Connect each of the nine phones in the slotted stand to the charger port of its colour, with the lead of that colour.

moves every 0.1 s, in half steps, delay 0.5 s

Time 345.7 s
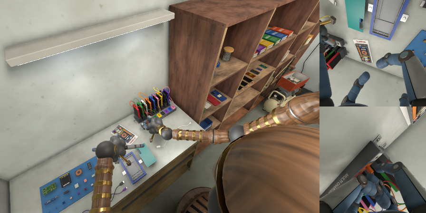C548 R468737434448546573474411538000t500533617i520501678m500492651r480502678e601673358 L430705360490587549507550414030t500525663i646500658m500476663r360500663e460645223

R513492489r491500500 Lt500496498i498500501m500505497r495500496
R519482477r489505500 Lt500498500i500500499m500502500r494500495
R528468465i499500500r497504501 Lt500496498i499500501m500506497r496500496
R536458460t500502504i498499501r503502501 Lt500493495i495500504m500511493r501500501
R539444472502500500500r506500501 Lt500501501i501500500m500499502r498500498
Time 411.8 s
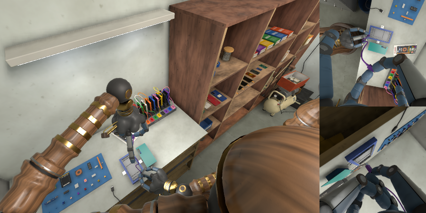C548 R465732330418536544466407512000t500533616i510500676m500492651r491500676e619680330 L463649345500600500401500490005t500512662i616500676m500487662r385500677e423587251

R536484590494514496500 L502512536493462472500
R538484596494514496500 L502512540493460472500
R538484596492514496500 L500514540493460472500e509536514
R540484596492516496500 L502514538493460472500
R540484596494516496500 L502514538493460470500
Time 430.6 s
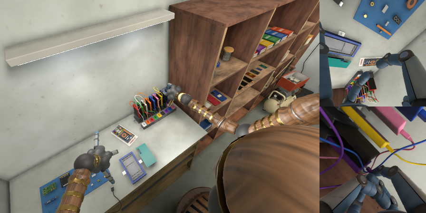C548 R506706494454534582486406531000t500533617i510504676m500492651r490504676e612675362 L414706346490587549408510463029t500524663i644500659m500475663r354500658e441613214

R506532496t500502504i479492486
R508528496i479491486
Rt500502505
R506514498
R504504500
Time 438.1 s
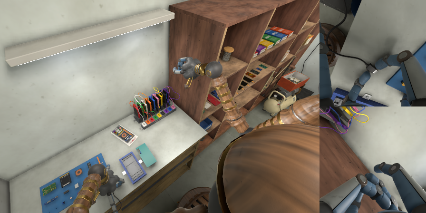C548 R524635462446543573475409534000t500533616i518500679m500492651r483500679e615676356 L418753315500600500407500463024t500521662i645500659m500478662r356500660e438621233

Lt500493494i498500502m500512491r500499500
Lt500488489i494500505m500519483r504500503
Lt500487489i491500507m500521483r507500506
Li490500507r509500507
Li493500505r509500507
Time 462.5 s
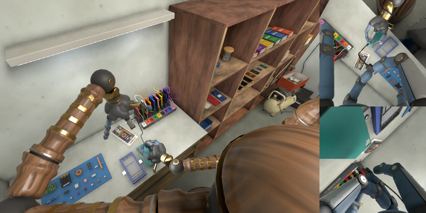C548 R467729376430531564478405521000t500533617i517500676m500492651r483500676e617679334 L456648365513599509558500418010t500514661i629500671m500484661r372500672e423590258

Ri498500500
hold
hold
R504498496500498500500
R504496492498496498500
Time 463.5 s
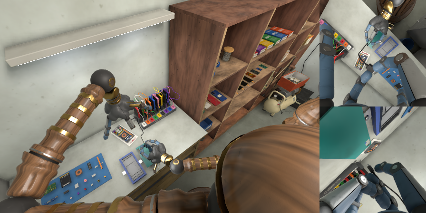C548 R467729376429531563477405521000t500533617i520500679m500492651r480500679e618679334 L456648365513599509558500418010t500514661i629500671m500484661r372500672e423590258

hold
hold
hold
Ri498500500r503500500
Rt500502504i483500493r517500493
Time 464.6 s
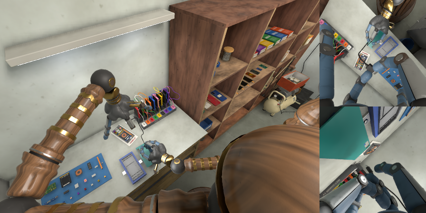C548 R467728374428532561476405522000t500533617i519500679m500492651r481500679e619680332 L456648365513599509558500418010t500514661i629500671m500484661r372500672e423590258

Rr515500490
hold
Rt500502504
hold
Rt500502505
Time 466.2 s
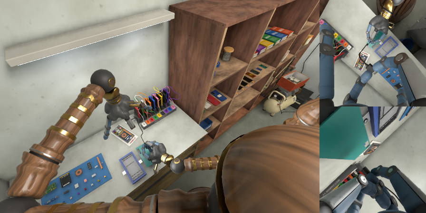C548 R467728375428532561476405522000t500533617i506500674m500492651r492501675e619679333 L456648365513599509558500418010t500514661i629500671m500484661r372500672e423590258

hold
R504498500i510500502r491500501
Ri513500504r487499503
Ri514500504r487499503
Rt500502504i511500504r490500503
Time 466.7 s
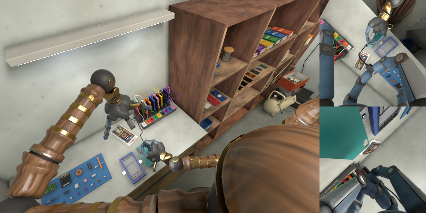C548 R465728377428532561476405522000t500533617i506500674m500492651r492501675e617679334 L456648365513599509558500418010t500514661i629500671m500484661r372500672e423590258

hold
Rt500502505r498500501
hold
hold
hold
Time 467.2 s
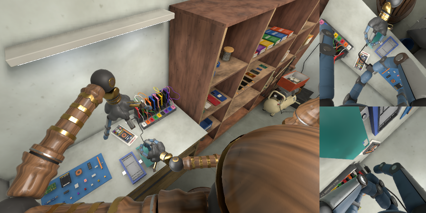C548 R465728377428532561476405522000t500533617i518500678m500492651r481500678e617679334 L456648365513599509558500418010t500514661i629500671m500484661r372500672e423590258

R504498498
R506500496
R508502496502498500500
R508502496t500502504
R508500496502498502500
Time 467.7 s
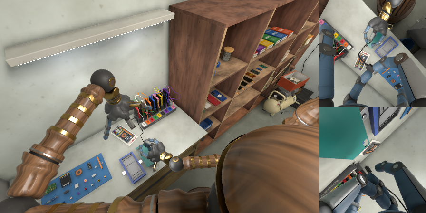C548 R465728377428532561476405522000t500533616i522500679m500492651r478500679e617679334 L456648365513599509558500418010t500514661i629500671m500484661r372500672e423590258

R506498498502498502500t500502505
hold
hold
hold
hold
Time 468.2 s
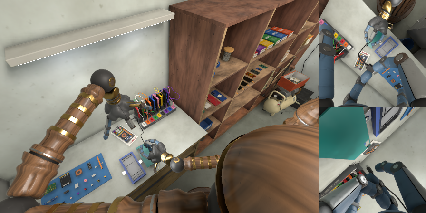C548 R466729376427532561476405521000t500533617i522500679m500492651r478500679e618679333 L456648365513599509558500418010t500514661i629500671m500484661r372500672e423590258

hold
R504498496500502500500
R506498496t500502504
R506498494498504500500
R506498492498506500500t500502505
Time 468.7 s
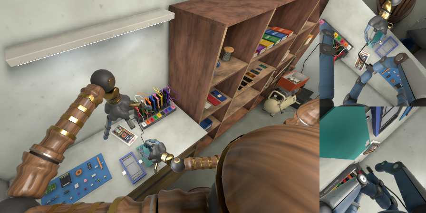C548 R466729376427531561476405520000t500533617i522500679m500492651r478500679e619680332 L456648365513599509558500418010t500514661i629500671m500484661r372500672e423590258

R506496492498506500500
R506496492498506500500
R504498494498506500500
hold
R504498498500502500500
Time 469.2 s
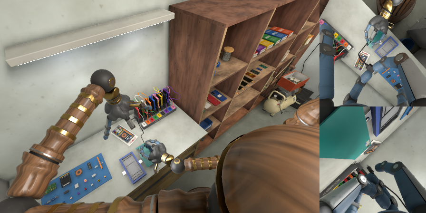C548 R467729375428532562477405521000t500533617i522500679m500492651r478500679e619680333 L456648365513599509558500418010t500514661i629500671m500484661r372500672e423590258

R504498498
Rt500502504
hold
Rt500502505
R502498502
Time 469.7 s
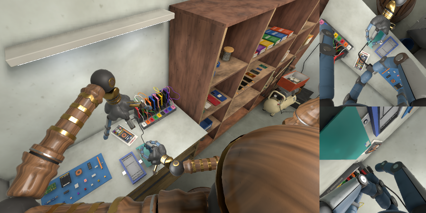C548 R468729374431533565477406524000t500533617i522500679m500492651r478500679e618679333 L456648365513599509558500418010t500514661i629500671m500484661r372500672e423590258

R502496504500498500500
R502496504498496500500
R502498502498496500500
hold
hold
Rt500502504
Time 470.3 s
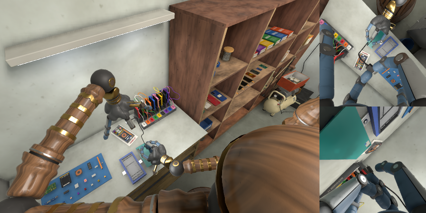C548 R468728374431533565477406524000t500533616i522500679m500492651r478500679e617679334 L456648365513599509558500418010t500514661i629500671m500484661r372500672e423590258

hold
Rt500502505
R504498500
R506498498
R506498496
R508498494
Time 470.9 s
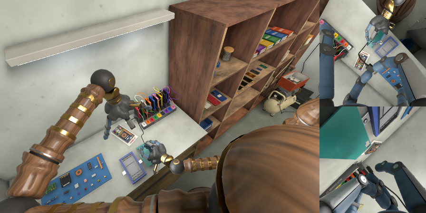C548 R467728375430533563476406524000t500533617i522500679m500492651r478500679e618679333 L456648365513599509558500418010t500514661i629500671m500484661r372500672e423590258

R508498494
R508498494
R508500494t500502504
R508500494
R506498496t500502505
R506498496
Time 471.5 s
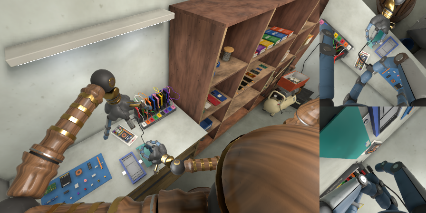C548 R468728374430533563476406524000t500533617i522500679m500492651r478500679e619680332 L456648365513599509558500418010t500514661i629500671m500484661r372500672e423590258

hold
hold
hold
R500498500500502498500
R498496502
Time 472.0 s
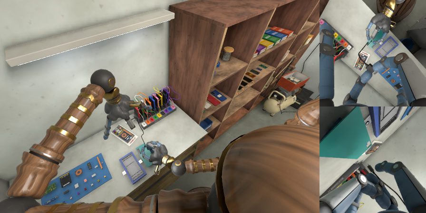C548 R469728373430533563476406524000t500533617i522500679m500492651r478500679e620680331 L456648365513599509558500418010t500514661i629500671m500484661r372500672e423590258

R496496502500504500500t500502504
R496498500
R500498500500502500500t500502505
hold
hold
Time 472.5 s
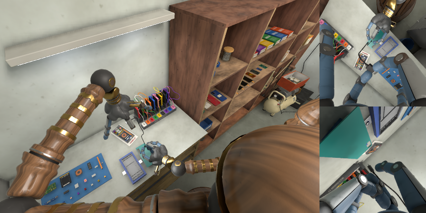C548 R469728373431534564476406524000t500533617i522500679m500492651r478500679e620680331 L456648365513599509558500418010t500514661i629500671m500484661r372500672e423590258

Ri489500499r511500499
Ri484500494r516500494
Ri483500493r517500493
Ri482500491r518500491
Rt500502504i482501490r518500490
Ri482501488r518500489
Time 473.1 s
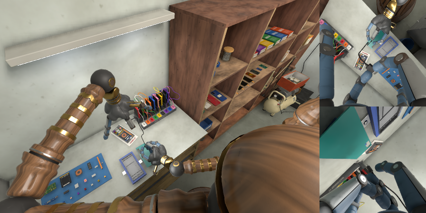C548 R468728373432534565476406525000t500533616i522500679m500492651r478500679e618679333 L456648365513599509558500418010t500514661i629500671m500484661r372500672e423590258

Rt500502505
Ri482500488
Rr518500488
hold
hold
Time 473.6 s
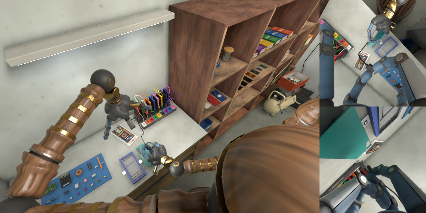C548 R468728373432534565476406525000t500533617i509500676m500492651r491500676e618679333 L456648365513599509558500418010t500514661i629500671m500484661r372500672e423590258

Ri504500499r496500499
Ri511500501r489500501
Rt500502504
Ri512500502r489500501
Rt500502505i504500502r497500501
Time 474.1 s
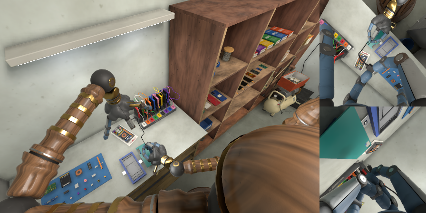C548 R468728373432534565476406525000t500533616i509500676m500492651r491500676e618679333 L456648365513599509558500418010t500514661i629500671m500484661r372500672e423590258

Ri499500502r501500501
Rr503500502
Rr503500501
Ri498500500
hold
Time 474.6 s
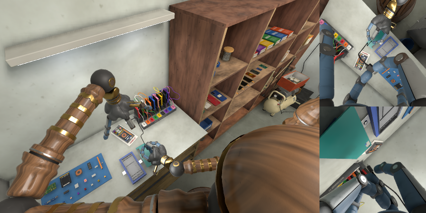C548 R468728373432534565476406525000t500533617i519500677m500492651r481500677e618679333 L456648365513599509558500418010t500514661i629500671m500484661r372500672e423590258

hold
Rt500502504
hold
R502498500t500502505
R500498502498500502500
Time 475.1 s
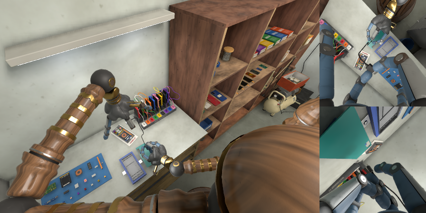C548 R468728373432534565476406525000t500533617i518500679m500492651r482500678e618679333 L456648365513599509558500418010t500514661i629500671m500484661r372500672e423590258

R500498502
R500498502
hold
hold
hold
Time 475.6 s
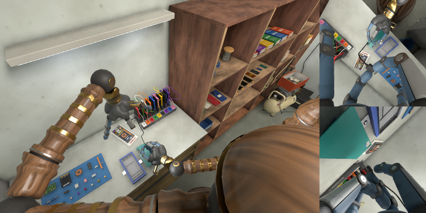C548 R468728373432534565476406525000t500533617i518500679m500492651r482500678e618679333 L456648365513599509558500418010t500514661i629500671m500484661r372500672e423590258

Rt500502504i482500491r518500492
hold
Rt500502505i483500492r517500492
Ri483500490r518499489
Ri482500489r519499488
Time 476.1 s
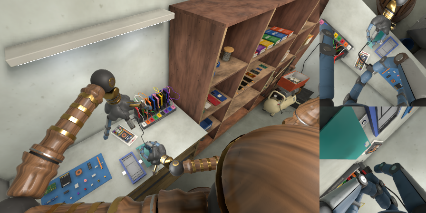C548 R468728373432534565477406525000t500533617i518500679m500492651r482500678e617679334 L456648365513599509558500418010t500514661i629500671m500484661r372500672e423590258

hold
hold
hold
hold
R508494510 L506496506502500498500
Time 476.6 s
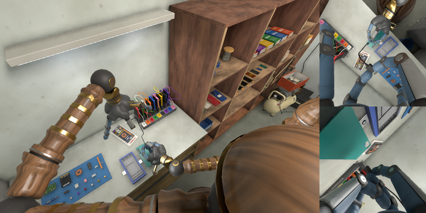C548 R468728373432534565477406525000t500533617i509500676m500492651r491500676e617679334 L456648365513599509558500418010t500514661i629500671m500484661r372500672e423590258

R513486525498502500500 L507494516504498496500
R520478541498502498500 L509492526506496492500
R526474555498504496500 L510492537510496490500
R531468567496504496500 L512490545515496487500e505522512
R534460580496506496500 L514486553517494485500
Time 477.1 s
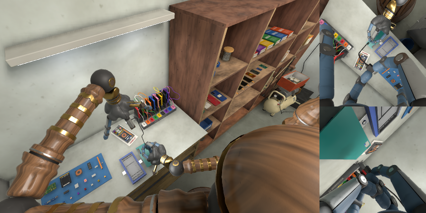C548 R468728373432534565477406525000t500533617i509500676m500492651r491500676e617679334 L456648365513599509558500418010t500514661i629500671m500484661r372500672e423590258

R538458584496506496500 L513486557517492483500
R538458586496506496500 L515488557517494483500
R538458588496506496500 L515486557519494483500
R536458586496506496500 L515486557519492485500
R536456586496506496500 L515486557519492485500e511530519
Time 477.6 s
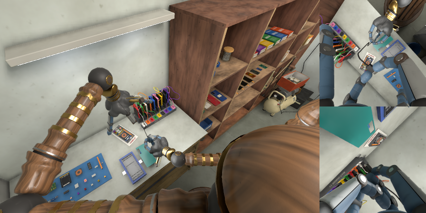C548 R473722386434538566475407528000t500533616i509500676m500492651r491500676e622680330 L457646373521596517560501420010t500514661i629500671m500484661r372500672e424594260

R538456586496506496500 L515488557519494483500
R538460588496506496500 L520498555519494483500
R538462588496504496500 L526510551519492483500
R538464588496504496500 L532526547519492483500
R540464588498504498500 L536540546519492483500
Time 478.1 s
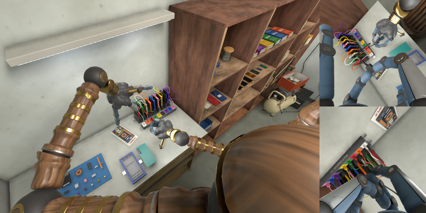C548 R482711410440543567472410533000t500533617i509500676m500492651r491500676e624680329 L461643390534588534566503425010t500514661i629500671m500484661r372500672e426603265

R540468590498504498500 L544556542519492483500e544580502
R540470590 L548566538521492481500e550584498
R538472590498502498500 L548572538521492481500
R536474590 L548574536519492483500
R528482589498502498500 L543572534519492483500
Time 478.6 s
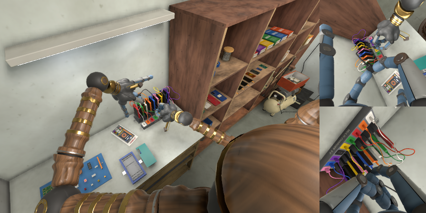C548 R492701434445548568470412538000t500533616i509500676m500492651r491500676e622680336 L466644406545574550571504430010t500514661i629500671m500484661r372500672e432616269

R520496589e487486567 L535566534519492483500
R504508584 L521560531517492485500
R494518582500502500500 L511556527515494485500e552546510
R483524569 L505546520513494487500
R481526557 L497534514510494490500
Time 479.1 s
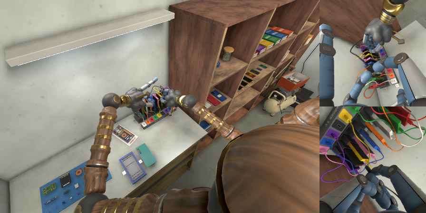C548 R501693459447550568469414540000t500533617i509499676m500492651r491500676e618679346 L478661418552556565576503435010t500514661i629500671m500484661r372500672e446639269

R484522537 L496522510508496494500
R491514522 L498514506506498496500
R496506510 L504506500502498498500
hold
L502498498
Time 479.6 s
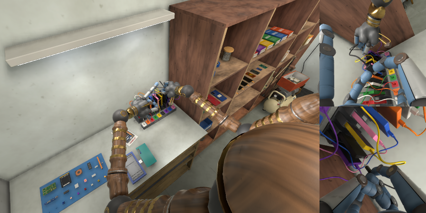C548 R501697483448551569469414541000t500533617i509500676m500492651r491500676e614675364 L482677427555537575580500440010t500514661i629500671m500484661r372500672e462655271

hold
hold
hold
hold
R500498498
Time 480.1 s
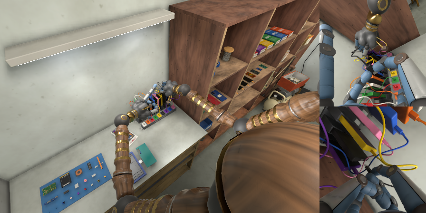C548 R498701489448551569469414541000t500533617i509499676m500492651r491500676e611672369 L482681428555531578582500442010t500514661i629500671m500484661r372500672e467658272

hold
hold
hold
R504508498502498502500
R504518498504496502500
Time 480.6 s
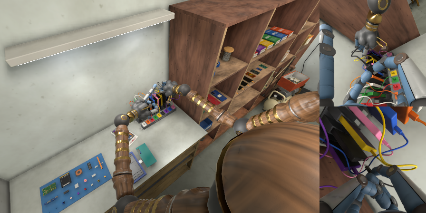C548 R498701489448551569469414541000t500533617i509499676m500492651r491500676e611672369 L481681429555531578582500442010t500514661i629500671m500484661r372500672e467658272

R504518498
R502514498502498500500
R502514498
R502514496
R504514496
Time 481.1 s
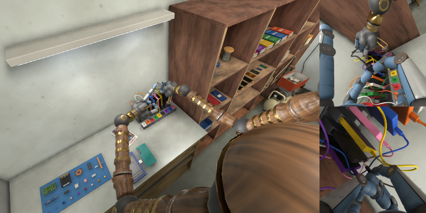C548 R498702489447550568469414540000t500533616i509500676m500492651r491500676e611672369 L482681428555531578582500442010t500514661i629500671m500484661r372500672e467658272

R504516496
R504516496
L502498500
hold
hold
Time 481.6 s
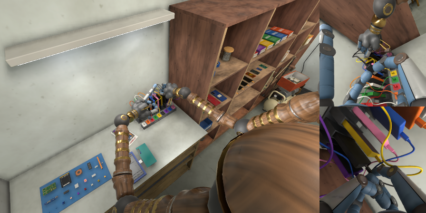C548 R498706489446549569469413538000t500533617i509502675m500492651r491503676e612673368 L482681428555531578582500442010t500514661i629500671m500484661r372500672e467658272

R504516496
R504520496
R504524494
R504524496
R504528496t500502504
R504530494t500502505r518491489
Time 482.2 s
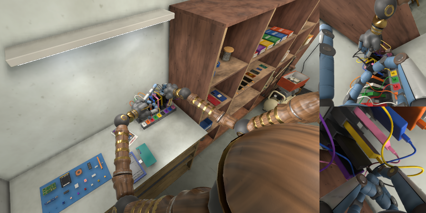C548 R498706489446549569469413538000t500533616i509504675m500492651r491505676e612673368 L482681428555531578582500442010t500514661i629500671m500484661r372500672e467658272

R504528496r518491489
R504524498
R502514498
R502506500
R502496500
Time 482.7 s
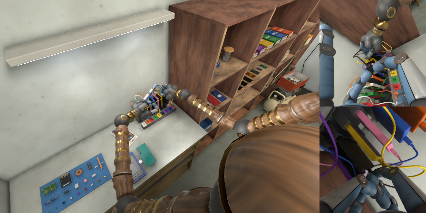C548 R499708489446548569470412537000t500533617i509508675m500492651r491509675e612673368 L482680428555531578582500442010t500514661i629500671m500484661r372500672e467658272

R502492500
R502494498
hold
hold
hold
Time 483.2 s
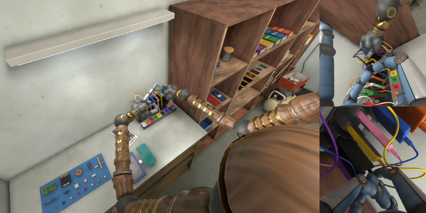C548 R498708489446548569470412538000t500533617i509508675m500492651r491508675e612673368 L482681428555531578582500442010t500514661i629500671m500484661r372500672e467658272

Ri505500500r496499499
R502502498i511500501r489500501
hold
Ri511500500r489500500
Ri507500502r486500503
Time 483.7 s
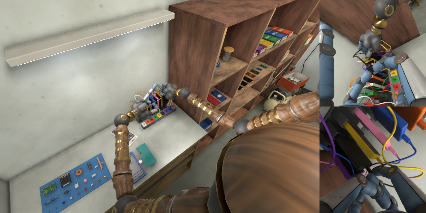C548 R498707489446549569469413538000t500533617i509502675m500492651r491502676e612673368 L481681429555531578582500442010t500514661i629500671m500484661r372500672e467658272

Rt500502504i504499502r485500504
Ri501499503r486500507
Rt500502505r496500504
Rr506500501
Rr511500500
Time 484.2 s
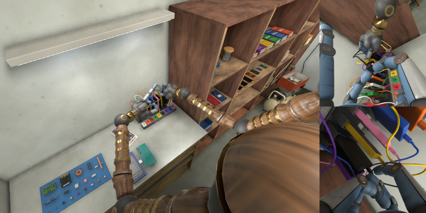C548 R498707489446549568469413538000t500533617i516502674m500492651r484502675e612673368 L482681429555531577582500442010t500514661i629500671m500484661r372500672e467658272

Rr511499499
Rr511499498
Ri504498501r507499497
Ri505496502r500499497
Rt500502504i506495502r494500500
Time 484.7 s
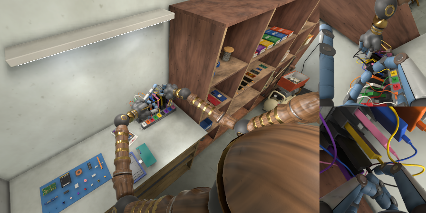C548 R498707489447549569469413538000t500533617i516503676m500492651r477503678e612673368 L482680428555531578582500442010t500514661i629500671m500484661r372500672e467658272

Ri505494503r492501502
Rt500502505
Ri503496502r495501501
Ri501497501r494501502
R504500496i500498501r492501502
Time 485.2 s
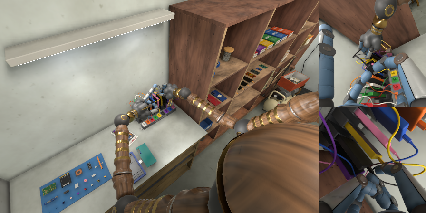C548 R498707489446549568469413539000t500533617i518503676m500492651r491502675e612673368 L482681429555531578582500442010t500514661i629500671m500484661r372500672e467658272

R511492486i499498500r491502503
R521482473i499500500
R530468455500498502500r497500502
R537458442498496504500t500502504r504498500 L506498498
R539452430494494508500i499500501r507497500 L514502505500502500500
